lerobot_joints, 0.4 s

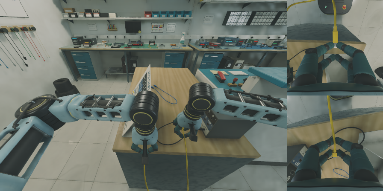R joints 104 54 -95 125 94 -89 -9, 402 -171 950, 10 -2 -99, 18 98 0, 0, tips 19 -4 129, 19 5 130, -19 10 130, -19 -13 131. L joints 90 20 -79 119 92 -100 10, 329 1 959, 5 0 -100, -1 100 0, 1, tips 19 9 130, 19 -8 130, -19 -5 130, -19 5 130. Torso joints 637. Base. Camera 141 0 1352, 80 2 -60, 2 -100 0
{"right_j1.pos": 103.6, "right_j2.pos": 54.4, "right_j3.pos": -95.4, "right_j4.pos": 125.2, "right_j5.pos": 93.6, "right_j6.pos": -89.1, "right_j7.pos": -9.5, "right_grip.pos": 0, "right_thumb_x.pos": 18.8, "right_thumb_y.pos": -3.6, "right_thumb_z.pos": 128.9, "right_index_x.pos": 18.6, "right_index_y.pos": 5.2, "right_index_z.pos": 130.0, "right_middle_x.pos": -18.6, "right_middle_y.pos": 10.2, "right_middle_z.pos": 130.4, "right_ring_x.pos": -18.6, "right_ring_y.pos": -12.7, "right_ring_z.pos": 130.8, "left_j1.pos": 89.7, "left_j2.pos": 19.6, "left_j3.pos": -79.4, "left_j4.pos": 119.0, "left_j5.pos": 91.8, "left_j6.pos": -100.0, "left_j7.pos": 9.7, "left_grip.pos": 1, "left_thumb_x.pos": 18.7, "left_thumb_y.pos": 8.9, "left_thumb_z.pos": 130.0, "left_index_x.pos": 18.6, "left_index_y.pos": -8.5, "left_index_z.pos": 129.8, "left_middle_x.pos": -18.6, "left_middle_y.pos": -4.6, "left_middle_z.pos": 129.9, "left_ring_x.pos": -18.6, "left_ring_y.pos": 5.0, "left_ring_z.pos": 130.0, "t1.pos": 636.9, "forward.pos": 0.0, "left.pos": 0.0, "turn_left.pos": 0.0}

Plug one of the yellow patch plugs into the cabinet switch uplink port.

{"right_j1.pos": 103.6, "right_j2.pos": 54.4, "right_j3.pos": -95.4, "right_j4.pos": 125.2, "right_j5.pos": 93.6, "right_j6.pos": -89.1, "right_j7.pos": -9.5, "right_grip.pos": 0, "right_thumb_x.pos": 18.7, "right_thumb_y.pos": 24.6, "right_thumb_z.pos": 107.5, "right_index_x.pos": 18.6, "right_index_y.pos": -35.6, "right_index_z.pos": 91.1, "right_middle_x.pos": -18.6, "right_middle_y.pos": -33.3, "right_middle_z.pos": 91.5, "right_ring_x.pos": -18.6, "right_ring_y.pos": 32.9, "right_ring_z.pos": 91.9, "left_j1.pos": 89.7, "left_j2.pos": 19.6, "left_j3.pos": -79.4, "left_j4.pos": 119.0, "left_j5.pos": 91.8, "left_j6.pos": -100.0, "left_j7.pos": 9.7, "left_grip.pos": 0, "left_thumb_x.pos": 18.7, "left_thumb_y.pos": -12.9, "left_thumb_z.pos": 117.3, "left_index_x.pos": 19.6, "left_index_y.pos": 24.6, "left_index_z.pos": 106.8, "left_middle_x.pos": -18.6, "left_middle_y.pos": 26.4, "left_middle_z.pos": 106.6, "left_ring_x.pos": -18.6, "left_ring_y.pos": -26.2, "left_ring_z.pos": 106.6, "t1.pos": 636.9, "forward.pos": 1.0, "left.pos": -3.2, "turn_left.pos": 0.3}
